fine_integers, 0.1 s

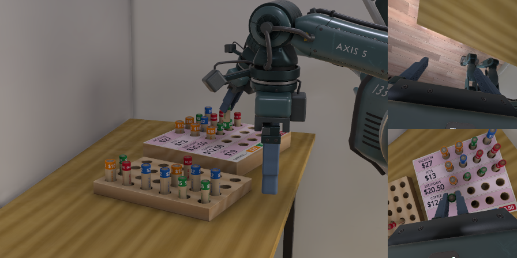R 450 -375 148, 42 -24 -88, -50 -87 0, 17. L 328 432 265, 0 0 -100, 0 -100 0, 110. Base. Camera 328 1312 583, 12 -95 -28, -99 -13 0
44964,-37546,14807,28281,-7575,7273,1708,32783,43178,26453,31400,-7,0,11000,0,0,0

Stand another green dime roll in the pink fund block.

45041,-38616,13106,28181,-7726,7252,30,32789,43188,26436,31403,-14,-4,11000,-15,-8,0
